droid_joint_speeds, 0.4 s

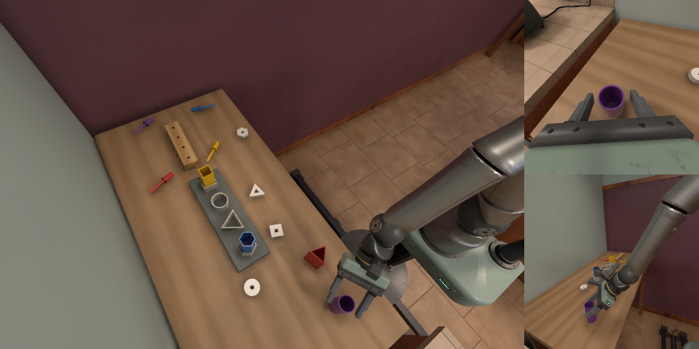R joints 51 16 33 139 105 29 31, 491 -25 72, 66 39 -64, 51 -86 0, 66. Torso joints 492. Base. Camera 731 -121 788, -32 -40 -86, -84 53 6

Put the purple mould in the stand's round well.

[-0.03, 0.04, -0.01, -0.01, 0.07, -0.01, -0.08, 0.40, 0.000, 0.000, 0.000, 0.000]
